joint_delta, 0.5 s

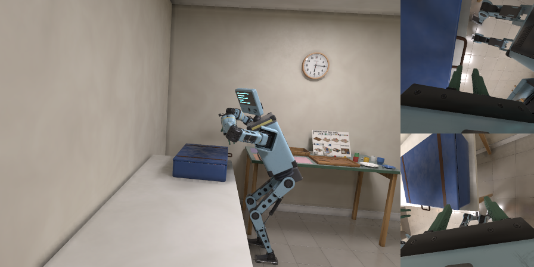R joints 135 73 -78 123 -67 77 45, 440 -248 281, 27 47 -84, 23 -88 -42, 76. L joints 131 51 -75 129 124 -104 -1, 324 197 238, -22 -1 -98, -97 -6 22, 24. Torso joints 374. Base. Camera 234 2488 662, 15 -98 -16, -98 -16 6

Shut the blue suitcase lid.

R499499499498499500499500 L499499499498498500499500 B381518515
